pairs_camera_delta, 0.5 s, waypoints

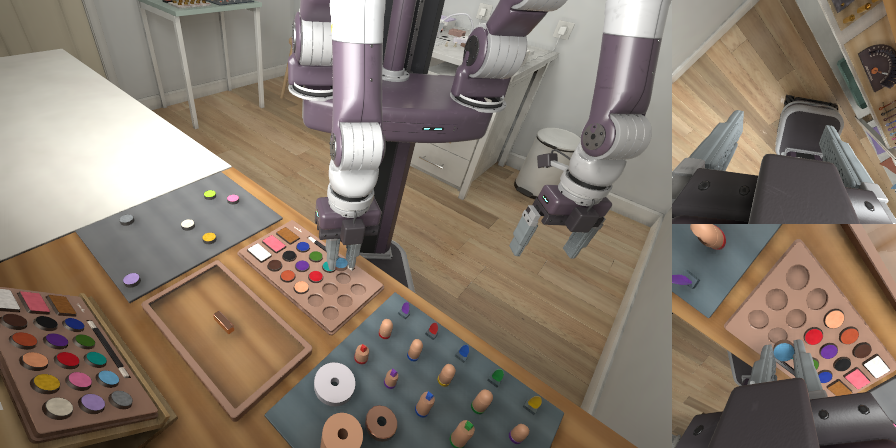R 9 61 648, -9 75 66, -97 7 -22, 24. L 380 43 672, -8 75 65, -100 -4 -7, 94. Base. Camera 1265, 8 -75 -65

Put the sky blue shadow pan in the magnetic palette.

R: position x=+9 y=+6 z=+2 rotation rx=+0.2 ry=-0.1 rz=-0.7 grip=-24 | L: position x=+0 y=+0 z=+0
